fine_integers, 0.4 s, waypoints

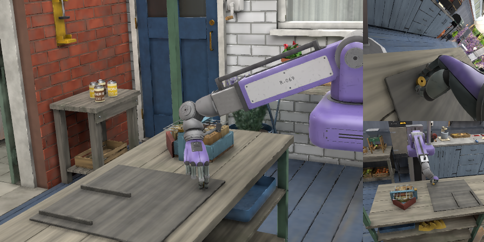R 491 107 23, 0 0 -100, -50 87 0, 22, tips 15 27 122, 24 65 123, 6 64 123, -8 31 78, -18 32 70. Base. Camera -116 1520 674, 41 -87 -28, -91 -42 -5
49136,10657,2310,-8099,30326,-33,2180,1540,2747,12210,2380,6479,12273,621,6375,12323,-849,3089,7799,-1822,3193,7000,0,0,0

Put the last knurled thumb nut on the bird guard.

49143,10647,2230,-8089,30300,28,602,1581,3406,12037,2295,6259,12289,622,6134,12208,-850,3085,7628,-1756,3198,6920,3,-6,-2
